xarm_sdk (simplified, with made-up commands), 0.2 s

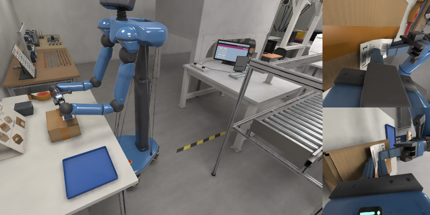R 498 -19 127, -21 84 -49, 0 50 86, 14. L 495 37 120, 1 -75 -66, 0 -66 75, 0. Base. Camera 475 1246 870, -46 -71 -53, -86 51 6
right.set_servo_cartesian([498.2, -19.0, 126.8, 119.8, -6.0, -169.5])
right.set_gripper_position(127)
left.set_servo_cartesian([495.4, 36.8, 120.3, 131.6, -0.5, 0.2])
left.set_gripper_position(0)
base.move(0.0, 0.0, 0.0)

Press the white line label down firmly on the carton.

right.set_servo_cartesian([498.5, -20.6, 127.2, 119.8, -5.8, -169.6])
right.set_gripper_position(128)
left.set_servo_cartesian([494.9, 37.3, 117.1, 132.0, -0.3, 0.3])
base.move(-0.1, 0.0, 0.0)
